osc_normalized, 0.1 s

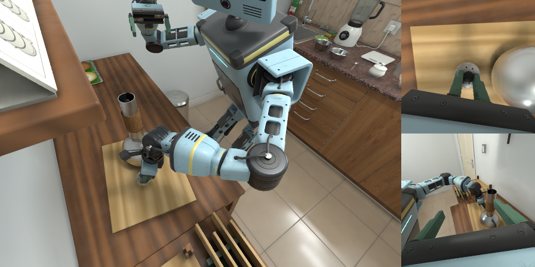R 414 -55 436, 11 94 -32, 99 -9 7, 110. L 572 275 73, 34 -10 -94, -29 -96 0, 22. Base. Camera 548 673 713, -29 -60 -75, -92 39 5

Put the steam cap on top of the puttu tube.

[0.000, 0.000, 0.000, 0.000, 0.000, 0.000, -1.00, -0.014, -0.011, 0.136, 0.007, 0.002, 0.006, 0.81, 0.000, 0.000, 0.000]
